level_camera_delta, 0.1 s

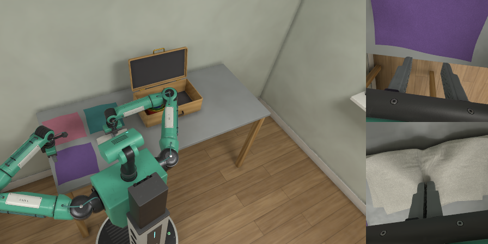R -300 1452 1114, 0 100 1, 86 0 51, 2. L -589 1375 886, 0 100 0, 44 0 -90, 44. Base. Camera 2293, 8 75 66, 99 -11 0

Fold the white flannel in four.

R500509500500500500498 L500500500
